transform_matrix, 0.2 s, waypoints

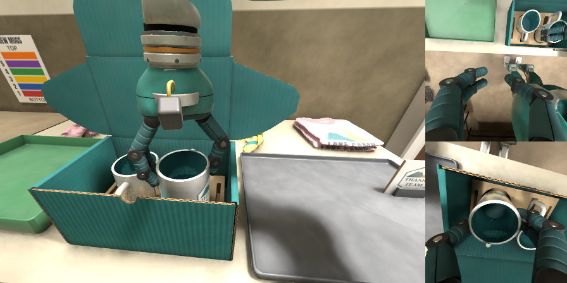R 393 74 121, 1 3 -100, -27 96 2, 71, tips 0 -47 146, 12 41 146, -12 41 146. L 288 310 348, 1 0 -100, 0 -100 0, 29, tips 0 24 145, 12 -23 146, -12 -23 146. Base. Head 6 29. Camera 199 9 279, 87 9 -48, 10 -100 0
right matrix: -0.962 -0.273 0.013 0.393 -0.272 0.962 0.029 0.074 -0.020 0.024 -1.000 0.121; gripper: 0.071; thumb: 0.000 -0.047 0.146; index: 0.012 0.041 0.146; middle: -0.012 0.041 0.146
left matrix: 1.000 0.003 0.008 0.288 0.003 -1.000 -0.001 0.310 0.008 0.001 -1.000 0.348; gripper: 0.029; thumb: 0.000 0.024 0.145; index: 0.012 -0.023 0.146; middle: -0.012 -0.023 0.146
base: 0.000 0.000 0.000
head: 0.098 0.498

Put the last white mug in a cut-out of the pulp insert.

right matrix: -0.965 -0.263 -0.001 0.393 -0.263 0.965 0.010 0.075 -0.001 0.010 -1.000 0.094; gripper: 0.057; thumb: 0.000 -0.018 0.141; index: 0.012 0.017 0.142; middle: -0.012 0.015 0.142
left matrix: 1.000 0.001 0.017 0.288 0.001 -1.000 0.000 0.309 0.017 0.000 -1.000 0.348; gripper: 0.030
base: 0.000 0.001 -0.001
head: 0.094 0.488
